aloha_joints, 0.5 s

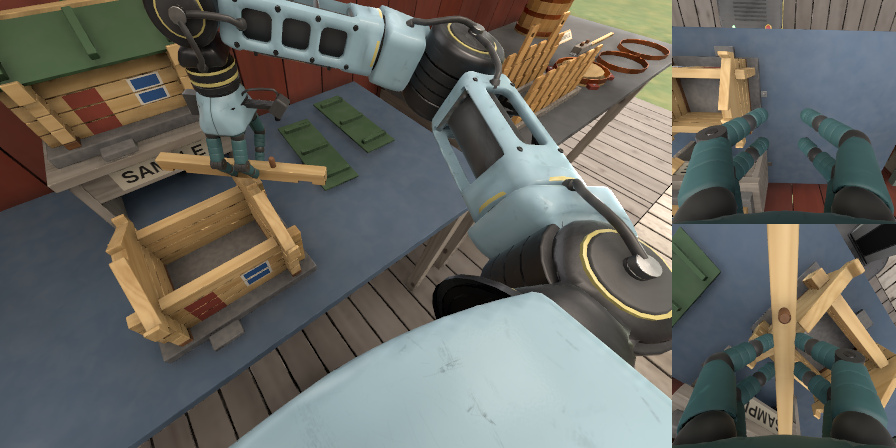R joints 99 32 -81 92 -82 103 103, 484 -113 1029, 0 0 -100, -74 68 0, 15, tips 18 -15 129, 19 16 130, -19 16 130, -19 -15 129. L joints 133 58 -107 105 -63 102 139, 421 254 1106, 1 -1 -100, -3 100 -1, 33, tips 19 25 131, 19 -24 131, -19 -25 131, -19 24 131. Torso joints 648. Base. Camera 113 -41 1338, 47 -33 -81, -57 -82 0
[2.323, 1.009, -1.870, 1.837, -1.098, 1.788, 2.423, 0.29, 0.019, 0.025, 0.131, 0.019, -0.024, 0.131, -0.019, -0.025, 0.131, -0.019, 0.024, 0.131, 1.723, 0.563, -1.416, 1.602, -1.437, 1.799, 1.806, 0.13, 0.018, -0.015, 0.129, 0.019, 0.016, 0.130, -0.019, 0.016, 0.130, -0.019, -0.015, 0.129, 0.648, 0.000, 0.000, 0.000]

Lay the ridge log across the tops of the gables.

[2.332, 1.016, -1.868, 1.834, -1.097, 1.808, 2.415, 0.29, 0.019, 0.024, 0.131, 0.019, -0.024, 0.131, -0.019, -0.025, 0.131, -0.019, 0.024, 0.131, 1.771, 0.269, -1.441, 1.474, -1.399, 1.764, 1.272, 0.00, 0.018, 0.009, 0.115, 0.019, -0.022, 0.104, -0.019, -0.023, 0.103, -0.019, 0.022, 0.103, 0.648, 0.000, 0.000, 0.000]
